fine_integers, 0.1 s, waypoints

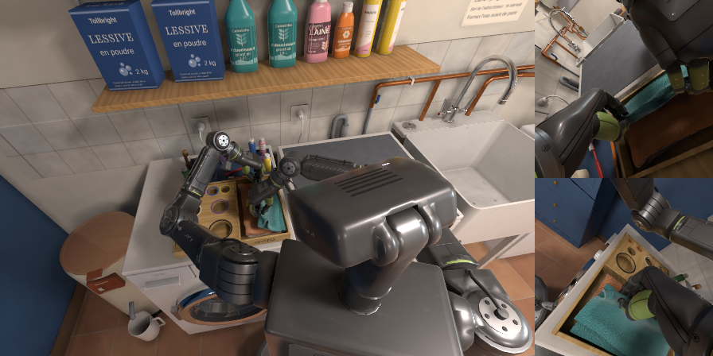R 339 265 84, 0 0 -100, -39 92 0, 2, tips 15 45 121, 20 62 125, 3 61 125, -13 56 122, -28 57 109. L 484 332 87, 0 0 -100, -38 92 0, 0, tips 17 -46 121, 20 -61 126, 4 -58 124, -12 -54 122, -28 -57 110. Base. Camera -153 95 788, 67 19 -72, 23 -97 -5
33939,26468,8393,6271,-30769,-60,177,1532,4463,12135,1951,6227,12520,333,6054,12541,-1292,5560,12172,-2804,5672,10920,48392,33151,8738,6102,-30773,-16,0,1712,-4603,12114,2024,-6089,12571,426,-5786,12378,-1241,-5402,12179,-2805,-5658,10950,0,0,0

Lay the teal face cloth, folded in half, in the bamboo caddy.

33775,26644,8274,6185,-30851,-38,0,1975,7054,10728,1969,4230,11717,494,4977,12103,-1276,5447,12125,-2790,5763,10922,48340,33416,8525,6251,-30750,-107,0,1947,-7012,10767,1978,-4017,11734,463,-5184,12113,-1242,-5394,12180,-2797,-5654,10952,-22,-1,3
